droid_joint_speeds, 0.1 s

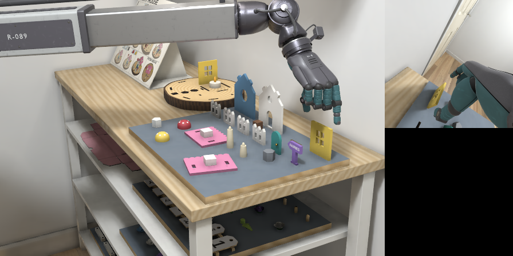R joints 31 93 306 -30 -71 66, 751 -518 118, 8 1 -100, -2 -100 -1, 55, tips 15 -3 122, 15 97 120, 7 36 87, -8 31 78, -18 32 70. Torso joints 583. Base. Camera 16 -1348 505, 42 83 -36, 89 -46 -3

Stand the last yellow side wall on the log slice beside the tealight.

[0.00, -0.03, 0.001, -0.01, 0.02, 0.02, 0.41, 0.000, 0.000, 0.000, 0.000, 0.000, 0.000, 0.000, 0.000, 0.000, 0.000, 0.000, 0.000, 0.000, 0.000, 0.000, 0.000, 0.000, 0.000, 0.00]
